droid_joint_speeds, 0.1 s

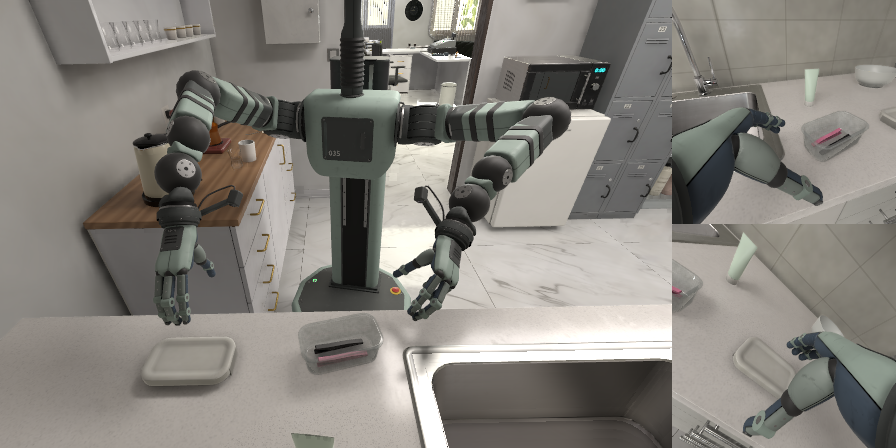R joints 120 22 49 67 35 -14 -38, 688 -150 96, 5 15 -99, 99 14 7, 81, tips 13 -16 100, 18 95 101, 3 95 102, -11 96 99. L joints 119 57 53 107 18 13 -11, 605 184 82, 28 -69 -67, -95 -31 -7, 81, tips 13 11 103, 20 -89 104, 5 -89 105, -8 -34 56. Torso joints 602. Camera 1025 154 486, -82 -17 -55, -20 98 -2

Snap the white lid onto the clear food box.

[-0.53, -0.48, -0.12, -1.23, -0.31, -0.55, -0.18, 0.00, 0.000, 0.000, 0.000, 0.000, 0.000, 0.000, 0.000, 0.000, 0.000, 0.000, 0.000, 0.000, -0.62, -0.06, 0.02, -0.35, -0.91, 0.01, 0.06, 0.00, 0.000, 0.000, 0.000, 0.000, 0.000, 0.000, 0.000, 0.000, 0.000, 0.000, 0.000, 0.000, 0.000]
